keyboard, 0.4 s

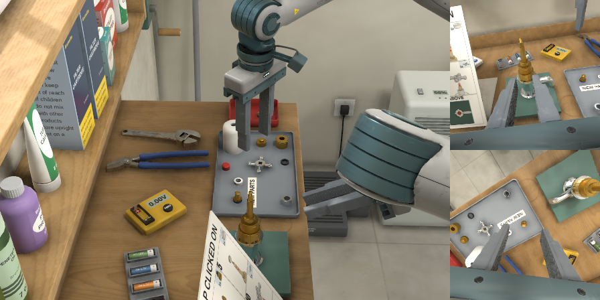R 51 729 955, 0 100 0, -66 0 -75, 54. L 149 765 795, -91 42 4, 4 0 100, 26. Base. Camera 1775, -1 62 78, 100 1 0

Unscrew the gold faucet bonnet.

R> a8 r18 s80 e45
